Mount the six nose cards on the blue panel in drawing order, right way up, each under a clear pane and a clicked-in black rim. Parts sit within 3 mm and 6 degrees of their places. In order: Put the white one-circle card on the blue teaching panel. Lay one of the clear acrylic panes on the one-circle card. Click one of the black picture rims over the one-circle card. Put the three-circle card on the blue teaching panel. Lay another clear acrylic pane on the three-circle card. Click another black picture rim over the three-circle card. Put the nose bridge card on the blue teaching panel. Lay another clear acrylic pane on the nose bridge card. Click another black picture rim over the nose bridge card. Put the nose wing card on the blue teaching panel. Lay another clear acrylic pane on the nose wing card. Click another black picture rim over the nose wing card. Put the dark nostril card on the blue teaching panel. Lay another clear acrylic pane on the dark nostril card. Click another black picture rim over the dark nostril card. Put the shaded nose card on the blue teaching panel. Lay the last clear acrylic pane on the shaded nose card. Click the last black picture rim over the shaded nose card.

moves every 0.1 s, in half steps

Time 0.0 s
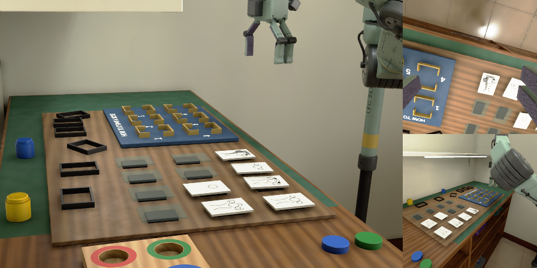C516 R538547582500600500551500414120e598513520

hold
B505500496
B516500485
B532499470
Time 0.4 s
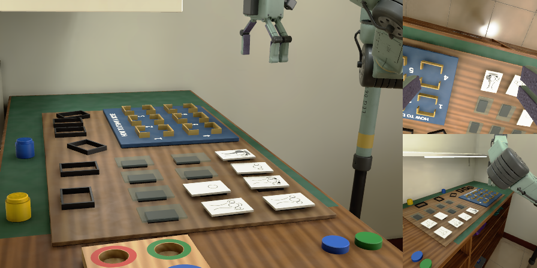C516 R534547584500600500549500413120e594513520

B546499458
B556498450
B558498447
B555498449
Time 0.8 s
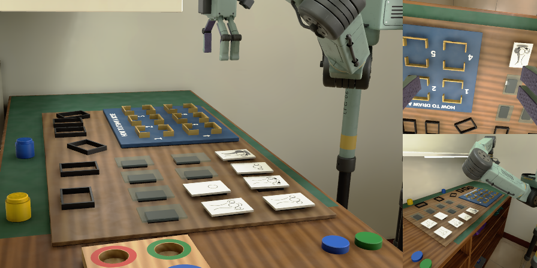C516 R508548593500600500536500407120e561513521

B546498457
B533499469
B517499484
hold
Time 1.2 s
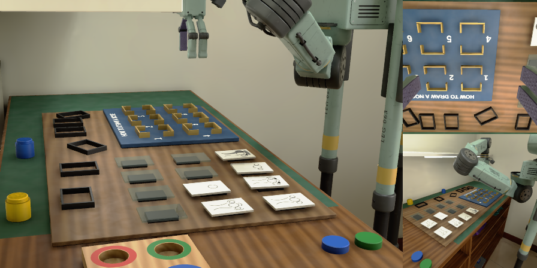C516 R494548599500600500528500404120e537513524

hold
hold
hold
hold
hold
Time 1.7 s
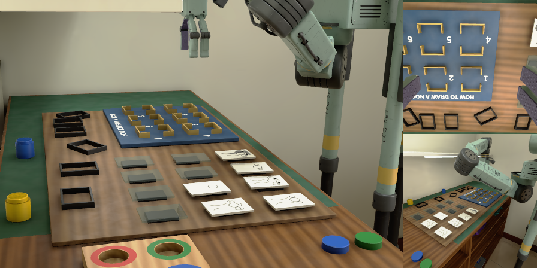C516 R495547599500600500528500404120e538513524

R498504482500500500460
R492508461500500500460
R490512433500498500460
R490516414500498500460e559522465
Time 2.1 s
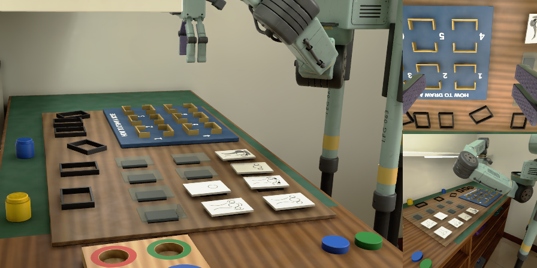C516 R494549592500600500529500404106e541517521

R496522401500498500464e581514465
R505524400e591504472
R514526401e593508476
R523530402498498499500e589518478
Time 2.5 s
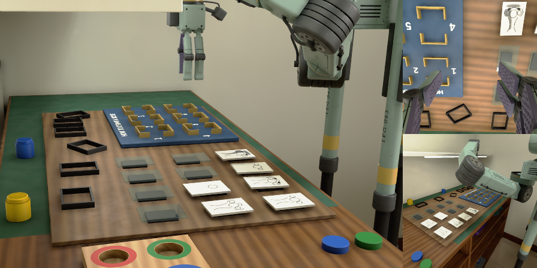C516 R495554571500600501530501404070e560520514

R526532404e591510486
R523532405497498501500e587506493
R520532402499498502500e584498501
R514534401500498500500e569506501
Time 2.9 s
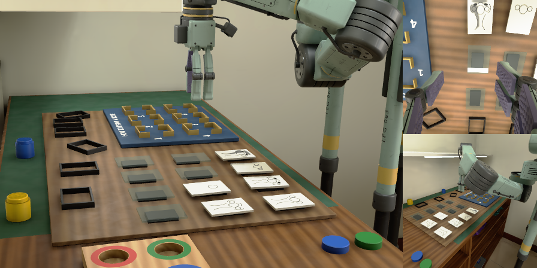C516 R499561550500600501531501405070e578522512

R513534398
R511532401
R510532399497498501500
R510530399e530524498
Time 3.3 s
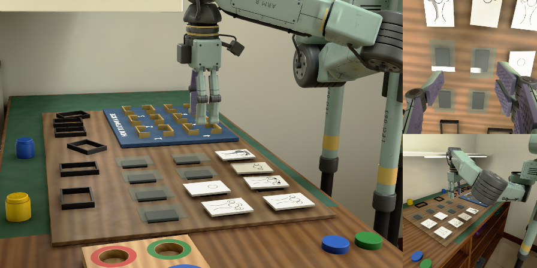C516 R502568529500600501532501405070e588529511

R511530401e532496507
R510532403500498500500e524492507
R508538406
R506546420
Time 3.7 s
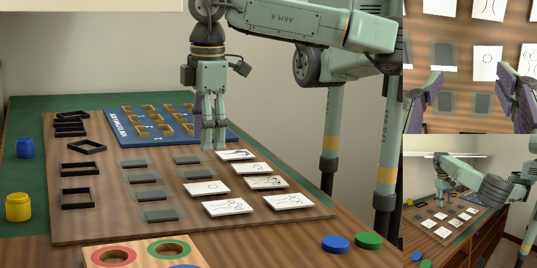C516 R505575508500600501533501406070e593530512

R503548449
R501542477
R499524494
hold
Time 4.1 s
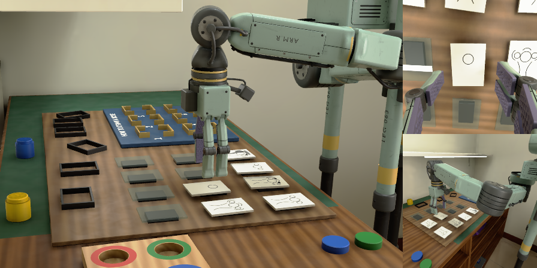C516 R505583501500600501533501406070e594535511

R499500502
hold
R500502500
R500510500
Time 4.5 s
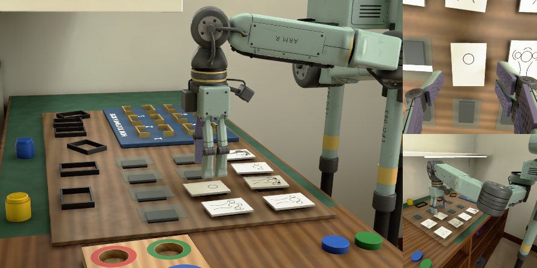C516 R505584501500600500533500406070e594535511

R501520503499500502500
R501534503
R501542506
R501536503
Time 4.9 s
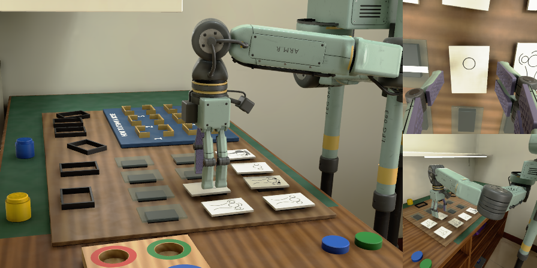C516 R505590501499600500533500406070e595538511

R501524503
R500510500
hold
hold
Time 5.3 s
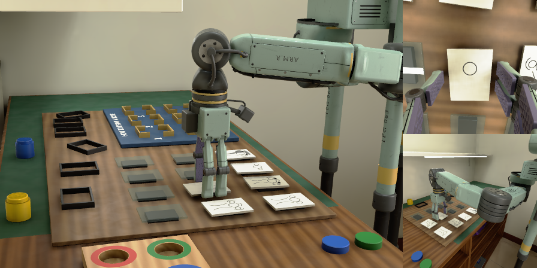C516 R505593502499600500533500406070e595540510

hold
R500500500498500499481
hold
R499500502
hold
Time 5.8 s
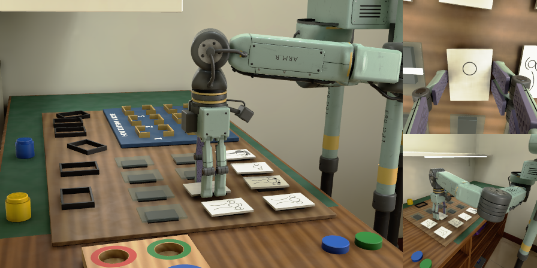C516 R505593502500600499533499406056e595540510

hold
hold
R500500500500500500494
hold
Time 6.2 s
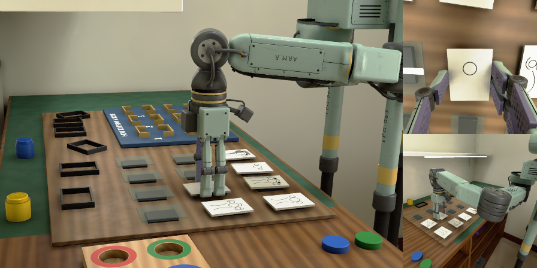C516 R505593502500600499533499406055e595540510

R500488500
R500470500
R494454516
R484446545499502497500
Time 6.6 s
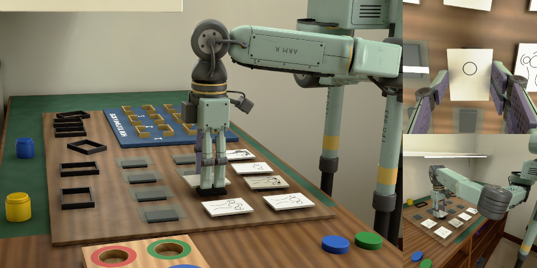C516 R505588503500600499533499406055e594537511

R474458574495502497500
R466478593495502497500
R462496602494502498500
R462500607494502498500
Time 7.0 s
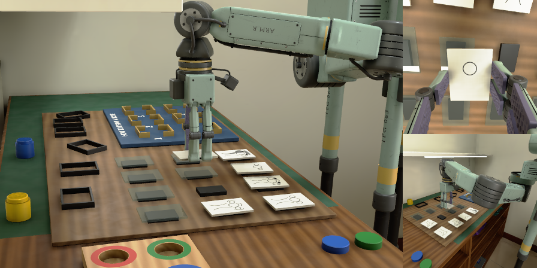C516 R498582521502600495532495405055e586531511

R462502607
R463500605497502498500
R462500607495502497500
R462500607494502498500
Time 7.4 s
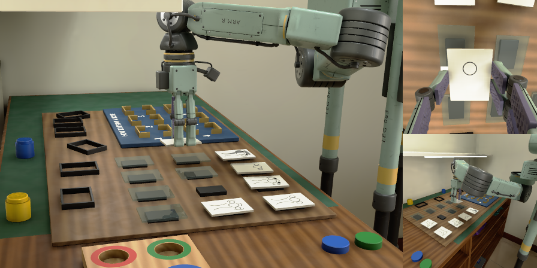C516 R490582543504599490530490405055e570526511

R462502607494502498500e406468521
R462502602494502498500
R461500604496502499500
R462500607496502499500
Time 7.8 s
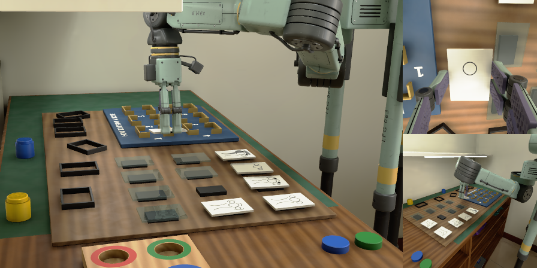C516 R482582566505599485529485405055e549519517

R464502604496500499500
R462504602496500499500e393514548
R468506587496502499500e409526542
R475512565
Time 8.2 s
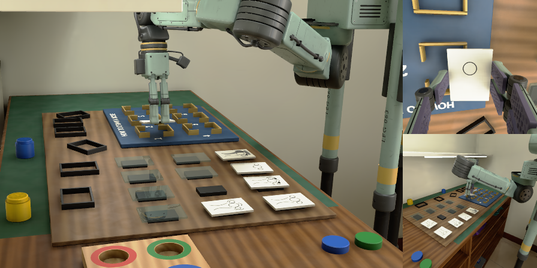C516 R475583586506598482528481406055e527520527

R486510539
R495504518
hold
R500500500
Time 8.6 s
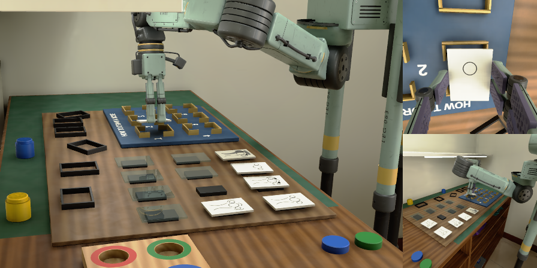C516 R473584592506598481528480406055e523521530

hold
R500502500
R501508503500502500500
R499516504
R501522503
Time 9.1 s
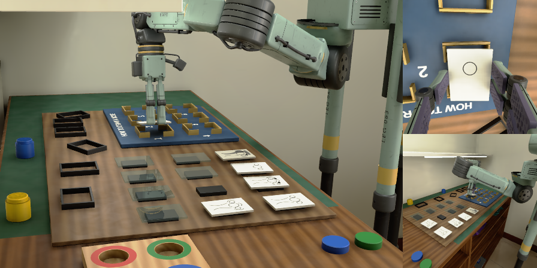C516 R473586592505598481527480406055e522522530

R500522500
R500516500502500501500
R500510500
hold
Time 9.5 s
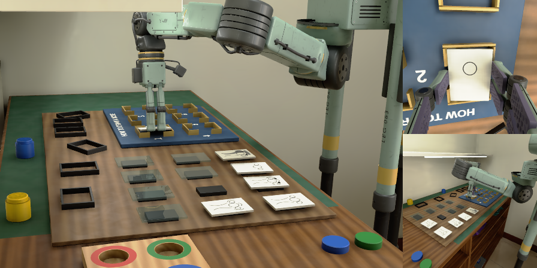C516 R473590592505598482527481406055e522523530

hold
hold
R500500500500500500515
hold
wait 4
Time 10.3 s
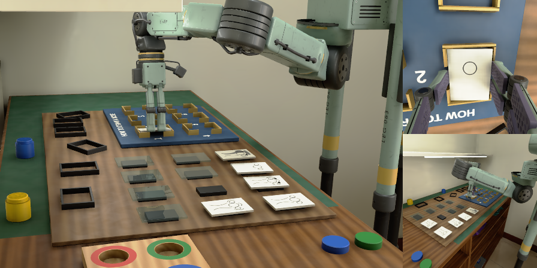C516 R473590592505598482527481406058e522523530

hold
hold
R500490500
R499474497
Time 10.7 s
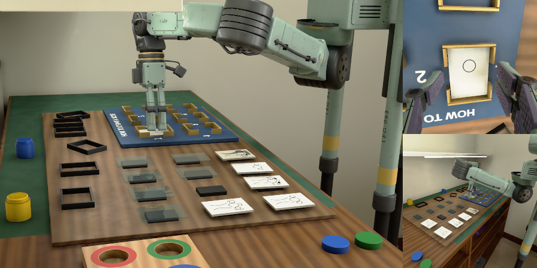C516 R473589592505598482527481406070e522523530

R497468479503500499500
R494472448504500501500
R491484420509500501500
R491498405511500502500
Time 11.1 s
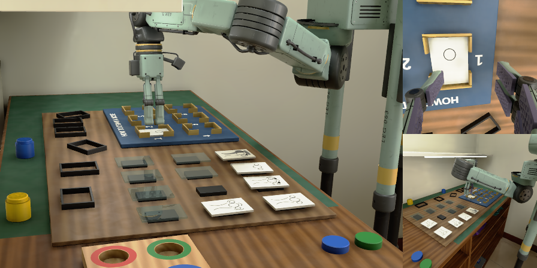C516 R472584582505599485527485405070e530523524

R491508402511498502500
R489510401509498504500
R488510400509500504500
R489510398509500504500
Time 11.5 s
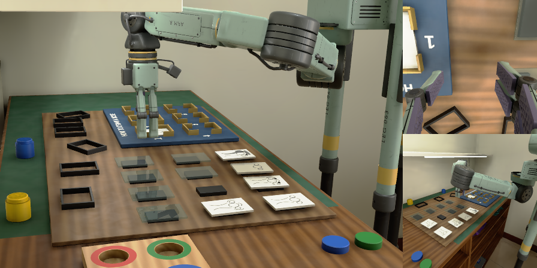C516 R470585561502600494528493404070e543530516

R490510404508500503500
R492512408508500503500
R493512421506500502500
R494510441
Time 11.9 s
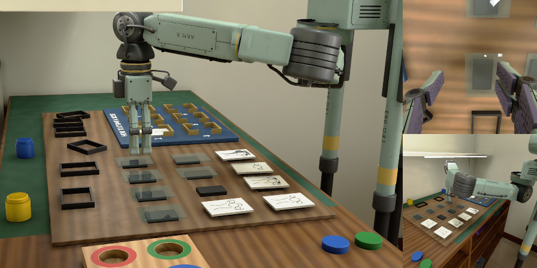C516 R468588542501600500528500404070e552535511

R496504466
R498500484
R499500497
hold
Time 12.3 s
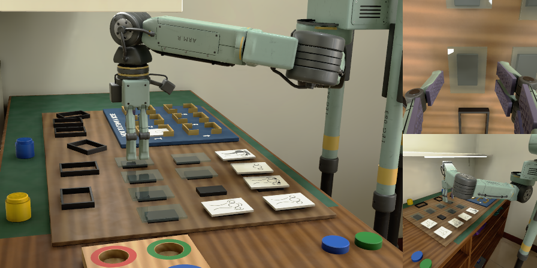C516 R467588537501600500528500404070e553536511

hold
hold
R499510502
R497520505
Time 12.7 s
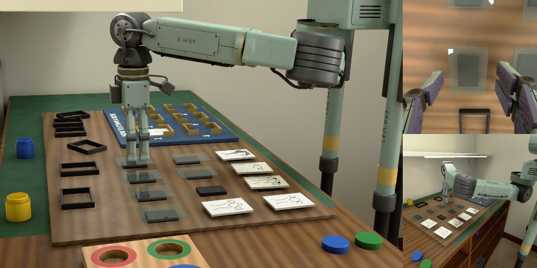C516 R467590538501600500528500404070e553536511

R497524505
R499522502
hold
R500504500
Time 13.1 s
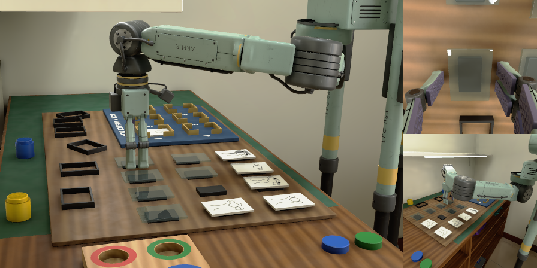C516 R467593538501600500528500404070e553538511

hold
hold
R500500500499500502481
hold
hold
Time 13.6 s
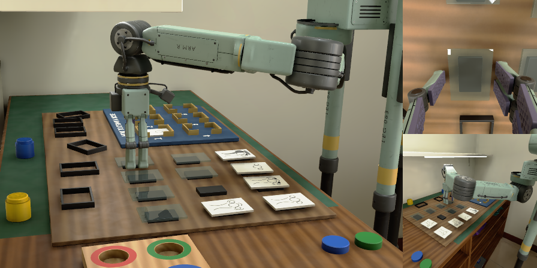C516 R467593538500600499528499404063e553538511

hold
hold
hold
hold
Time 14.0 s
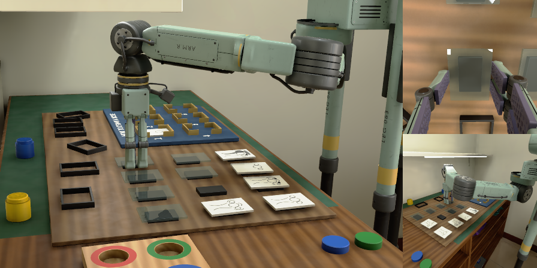C516 R467593538500600499528499404055e553538511

R500500500500500500494
R502492501
R501476503
R503468524
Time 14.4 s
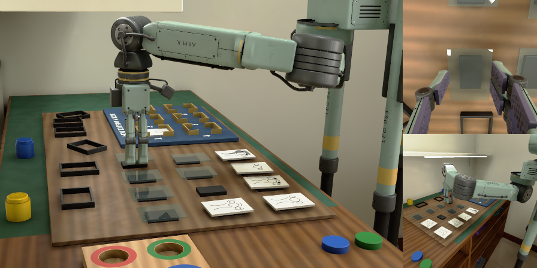C516 R467590539500600499528499404055e553537511

R505472557496500499500
R509480580492500497500
R511484594492500497500
R512490597492500497500
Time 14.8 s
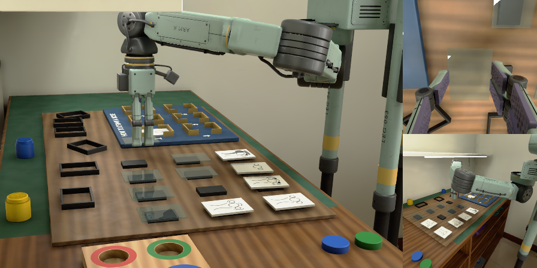C516 R469586556501600494528494404055e547532514

R512490597492500497500
R511490599492500497500
R511490599492502497500
R512494597492502497500
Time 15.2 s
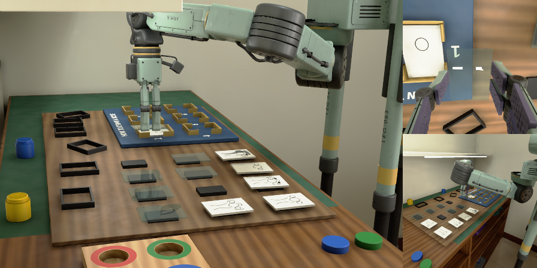C516 R471584577503599487527487405055e536526520

R511498592495500497500
R509504576497500498500
R505510557
R504510534
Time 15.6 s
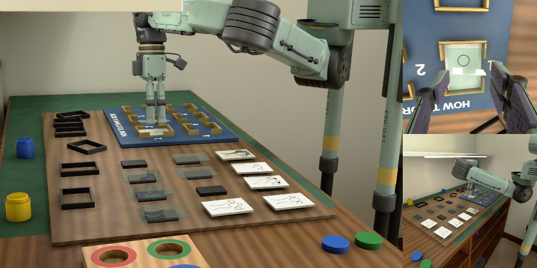C516 R473585592504599484527484405055e525523528

hold
R501502503
hold
hold
R498504499
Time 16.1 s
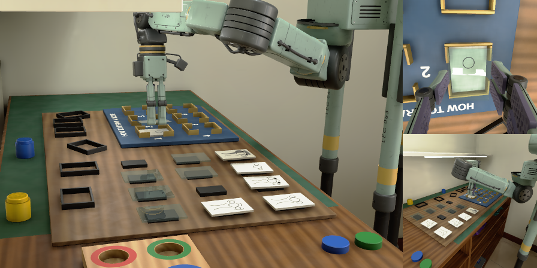C516 R473586592504599485527485405055e524523528

R498510499498498499500
R498516499
R500518500
R500514500
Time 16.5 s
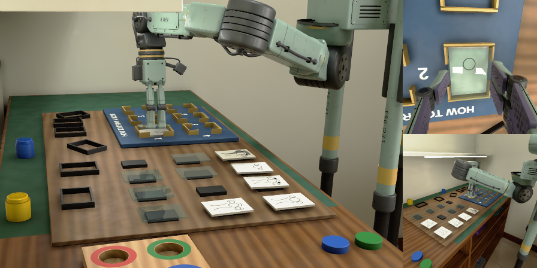C516 R473589592505599484528484405055e523524529

R500510500
hold
hold
hold
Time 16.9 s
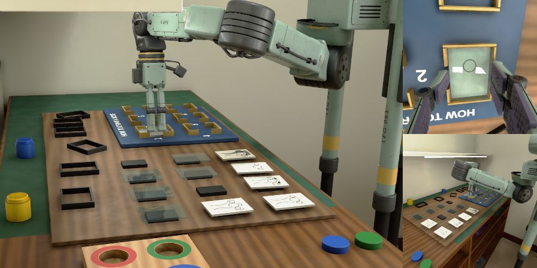C516 R473590592504599484528484405055e523525528

R500500500500500500515
hold
hold
hold
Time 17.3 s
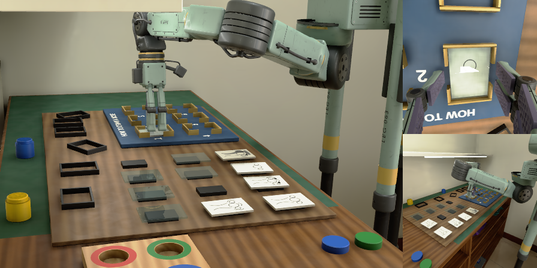C516 R473590592504599484528484405070e523525529

hold
hold
R501490498
R499470494502498501500
R494464477502488501500
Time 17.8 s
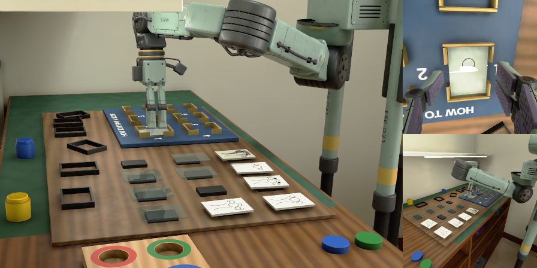C516 R473587592504599485528484405070e524524528

R487476448502476501500
R483492426504466501500
R481504417504462501500
R481510417503462502500e538504475
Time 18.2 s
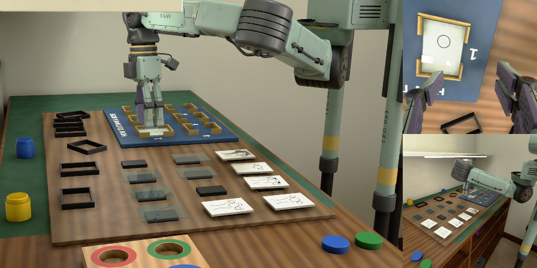C516 R470584578507599489548487413070e531524523

R480512419503462502500
R478512418502462504500
R479512416501462503500
R479510416501462503500
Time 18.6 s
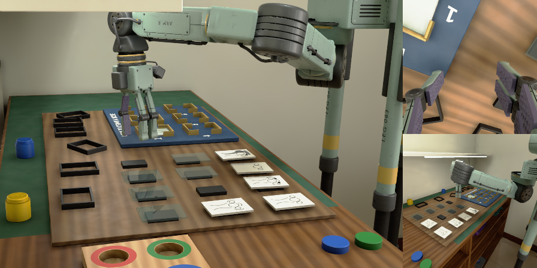C516 R465587561508599493570489430070e538526519

R479510416502462504500
R479508416502462504500
R479504416502462504500
R481502417502462504500
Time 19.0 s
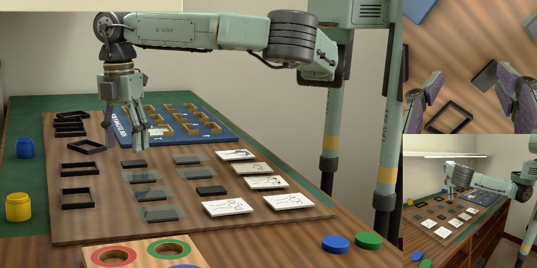C516 R461588543507600497587492452070e542528516

R480502419499462504500
R480500419499462504500
R480498419499462504500
R479500416499462504500
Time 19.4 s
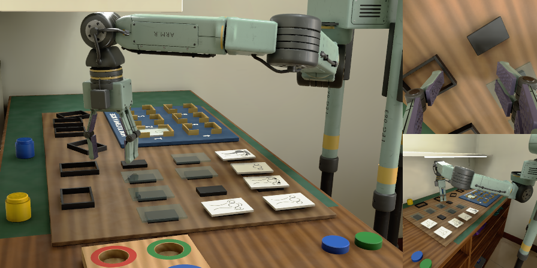C516 R457588525505600499598495479070e544529515

R478502418499462504500
R479502416499462504500
R478500418499462504500
R479498413499462504500
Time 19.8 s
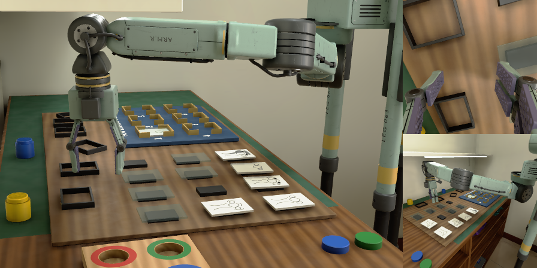C516 R453589508502600501600498506070e541532516

R478500411497464505500
R480500419498474503500
R483502436498484503500
R488502461
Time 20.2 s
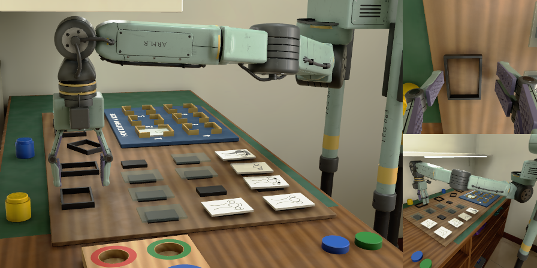C516 R449589491500600501597500526070e534534518

R495500482
hold
hold
hold
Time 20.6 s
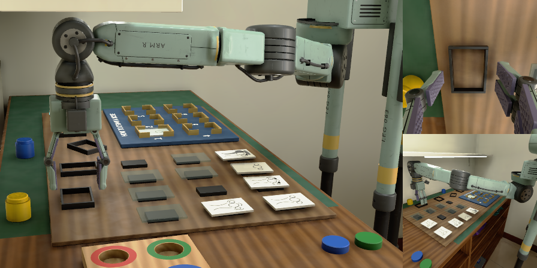C516 R448589489500600500596500526070e533534519

R497510501
R496518499
R496522499
R497518501
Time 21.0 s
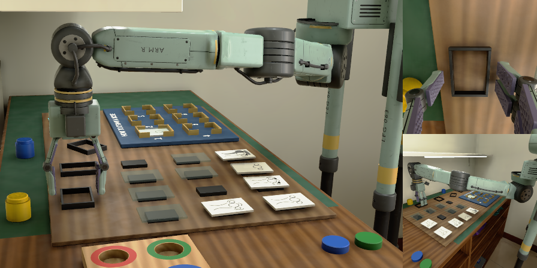C516 R447592489500600500596500526070e533536519

R499512502
R500504500
hold
hold
hold
